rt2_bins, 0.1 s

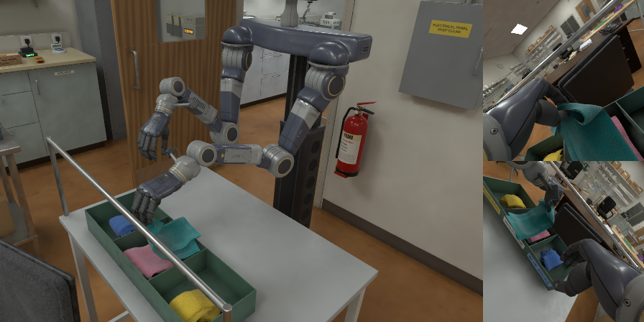R 517 -121 243, 8 3 -100, 91 41 9, 43, tips 15 18 124, 21 76 125, 4 76 125, -12 76 121, -27 78 109. L 712 110 204, 43 0 -90, -90 0 -43, 2, tips 11 -40 123, 20 -56 126, 4 -58 126, -13 -51 122, -27 -52 110. Base. Camera 1071 847 794, -62 -63 -46, -73 69 4

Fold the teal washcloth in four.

0 128 128 128 128 128 128 141 128 128 128 128 128 128 128 128 128 128 128 128 128 128 128 134 128 126 127 124 128 255 128 128 128 128 128 128 128 128 128 128 128 128 128 128 128 128 128 128
